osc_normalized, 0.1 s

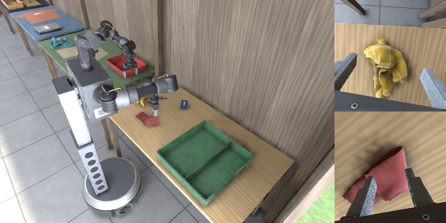R 451 -85 107, 0 0 -100, -27 -96 0, 46. L 463 351 228, 1 17 -98, 100 -4 1, 100. Base. Camera -177 -1219 1252, 41 63 -66, 84 -54 1

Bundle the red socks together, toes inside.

[-0.066, -0.013, -0.113, 0.000, 0.000, 0.000, 0.27, 0.000, 0.000, 0.000, 0.000, 0.000, 0.000, -0.81, 0.000, 0.000, 0.000]
